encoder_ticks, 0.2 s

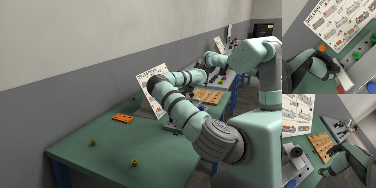R joints 100 64 -63 89 108 -129 132, 622 -278 191, 0 0 -100, 71 -71 0, 49, tips 13 8 104, 21 70 105, 6 70 105. L joints 118 32 -84 90 115 -120 152, 551 -6 137, 0 0 -100, -87 -50 0, 27, tips 13 -18 104, 21 -57 105, 5 -58 105. Torso joints 175. Base. Camera -258 661 589, 83 -45 -34, -49 -87 -4
3189,2772,1328,3056,3281,581,3549,49,13,8,104,21,70,105,6,70,105,3394,2410,1095,3068,3357,681,3776,27,13,-18,104,21,-57,105,5,-58,105,175,0,0,2048

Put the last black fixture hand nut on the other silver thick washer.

3189,2772,1328,3056,3281,581,3548,49,13,9,104,20,70,105,6,70,105,3391,2408,1095,3065,3353,683,3773,12,14,-37,99,19,-48,103,5,-48,102,175,0,0,2048
